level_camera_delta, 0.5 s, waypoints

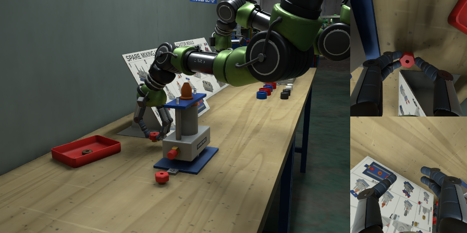R 161 192 1250, 0 100 0, 30 0 -95, 51, tips 0 -35 146, 12 33 147, -12 33 147. L -73 325 1002, 1 100 0, -92 1 40, 25, tips 0 20 145, 12 -21 147, -12 -21 146. Base. Camera 365, -1 26 96, 100 3 0

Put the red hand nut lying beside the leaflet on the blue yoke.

R500500500500500500501t500500500i500500500m500500500 L519406491499488500485t500490497i500509498m500507498 B500500500
